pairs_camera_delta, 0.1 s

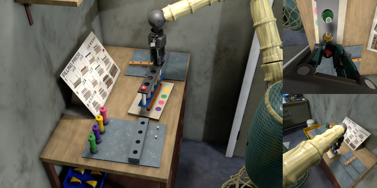R 85 -189 1641, 4 75 66, -81 -36 46, 32. Camera 1140, -3 -75 -66

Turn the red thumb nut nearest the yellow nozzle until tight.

position x=+1 y=+8 z=-9 rotation rx=+0.1 ry=-2.3 rz=-1.2 grip=-1
